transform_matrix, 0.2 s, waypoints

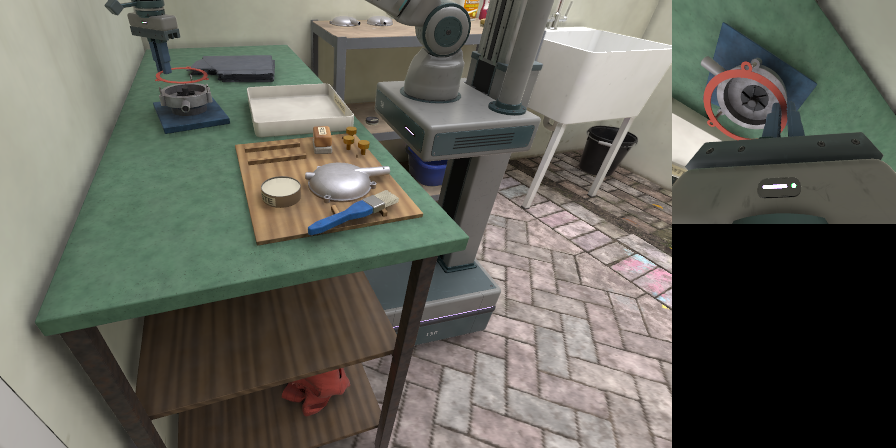R 744 -149 937, 0 -1 -100, 77 -64 1, 9. Base. Camera 578 917 1195, -22 -77 -60, -97 25 3
matrix: 0.644 0.765 0.002 0.744 0.765 -0.644 -0.013 -0.149 -0.008 0.010 -1.000 0.937; gripper: 0.009
base: 0.000 0.000 0.000

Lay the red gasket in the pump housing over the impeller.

matrix: 0.650 0.760 0.004 0.743 0.760 -0.650 -0.016 -0.151 -0.009 0.013 -1.000 0.925; gripper: 0.007
